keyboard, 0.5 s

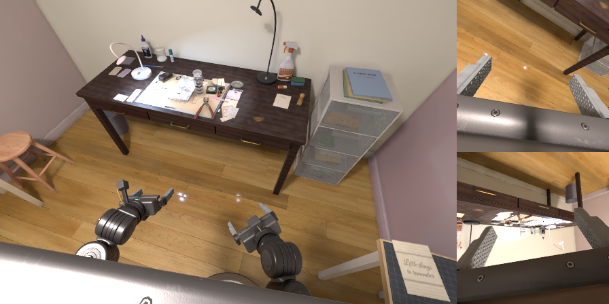R 61 655 232, -29 64 71, -86 15 -49, 110. L -261 659 320, 12 63 77, 99 -14 -4, 110. Base. Camera 833, 0 80 61, 100 0 0

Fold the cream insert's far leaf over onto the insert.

R> d1 f1 s1 L> d1 f1 B 8 0 -7.1
